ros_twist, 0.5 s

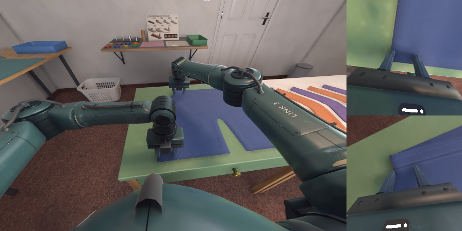R 724 -138 171, 42 -8 -91, -18 -98 1, 50. L 332 -20 155, 0 0 -100, -10 -100 0, 50. Base. Head -9 43. Camera 111 -12 553, 72 -11 -68, -15 -99 0

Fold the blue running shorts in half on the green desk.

right_twist: {linear: {x: 0.000, y: 0.000, z: 0.000}, angular: {x: 0.00, y: 0.00, z: 0.00}}
right_gripper: {position: 0.050}
left_twist: {linear: {x: 0.000, y: 0.000, z: -0.011}, angular: {x: 0.00, y: 0.00, z: 0.00}}
left_gripper: {position: 0.044}
cmd_vel: {linear: {x: 0.000, y: 0.000}, angular: {z: 0.000}}
head: {pan: 0.00, tilt: 0.00}
